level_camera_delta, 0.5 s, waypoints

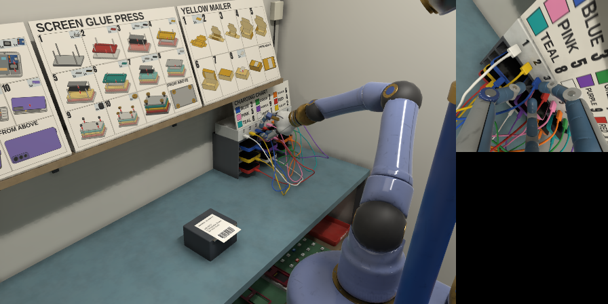R 140 573 1322, -62 54 57, 40 -40 82, 26, tips 0 -21 147, 18 10 147, -18 10 147. Base. Camera 759, 0 45 89, 100 0 0

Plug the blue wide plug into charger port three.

R485480485495497492491t500504499i495497499m505498499
